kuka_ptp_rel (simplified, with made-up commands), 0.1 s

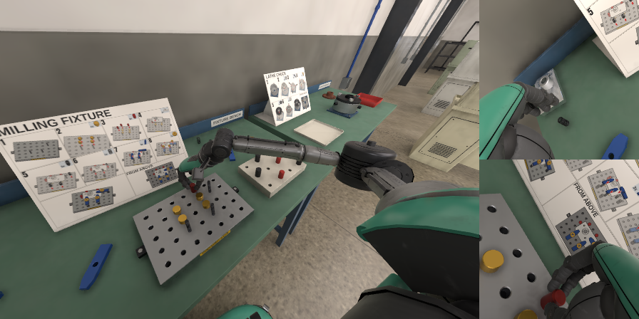R joints 69 48 -73 108 64 -54 15, 500 -71 51, 1 3 -100, 71 71 2, 12, tips 16 34 123, 23 60 125, 5 62 124, -10 43 56, -22 42 51. L joints 119 111 -102 130 72 -71 31, 384 424 178, 1 -1 -100, -98 -17 -1, 96, tips 15 12 123, 21 -106 124, 4 -106 125, -13 -107 122, -28 -104 102. Torso joints 273. Base. Head -26 35. Camera 119 -39 476, 67 -36 -65, -44 -90 4

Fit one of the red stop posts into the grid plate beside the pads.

R: GRIP(13.3)
